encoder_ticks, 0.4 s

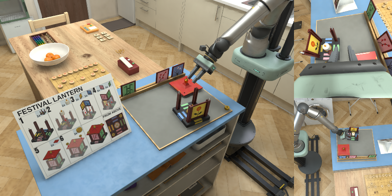R joints -45 36 -46 117 -48 -13 73, 643 45 162, 71 -8 -70, -12 -99 0, 30. Torso joints 575. Base. Camera 1401 706 858, -44 -62 -65, -82 58 1
1534,2453,1523,3377,1503,1905,2877,30,575,0,0,2048

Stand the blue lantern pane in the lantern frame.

1620,2418,1447,3491,1419,1744,2805,30,576,0,0,2048
